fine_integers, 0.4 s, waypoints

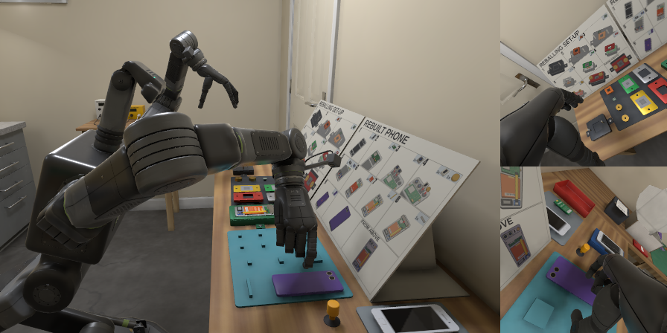R 557 -300 49, 0 1 -100, -1 -100 -1, 38, tips 15 11 114, 15 84 115, 6 44 74, -10 40 66, -21 39 60. L 419 291 271, 0 0 -100, -100 0 0, 96, tips 15 12 123, 21 -106 124, 4 -106 125, -13 -107 122, -28 -104 102. Base. Camera 387 -841 419, 12 94 -31, 99 -13 0
55675,-30020,4851,-31358,165,19,3791,1461,1078,11407,1510,8359,11485,601,4379,7430,-969,4004,6599,-2129,3920,5957,41902,29086,27127,22180,-22207,-15,9600,1506,1200,12308,2108,-10566,12424,398,-10619,12530,-1253,-10691,12154,-2813,-10437,10222,0,0,0

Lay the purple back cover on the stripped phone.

55846,-33384,2468,-31483,29,-7,3771,1428,1121,11334,1514,8354,11490,599,4380,7441,-977,4012,6578,-2107,3922,5966,41904,29057,27127,22179,-22203,-14,9600,1506,1200,12308,2108,-10565,12424,398,-10619,12530,-1253,-10691,12154,-2813,-10437,10222,-7,4,-1
